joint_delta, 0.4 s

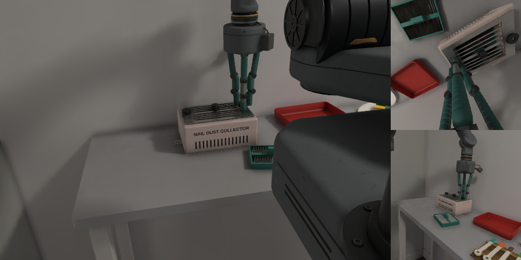R joints -38 38 43 95 -13 49 151, 590 94 99, 1 0 -100, -27 96 0, 23. Torso joints 779. Camera -187 321 417, 89 -11 -44, -15 -99 -5

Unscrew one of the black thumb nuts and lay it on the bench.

R557426486528505485097497
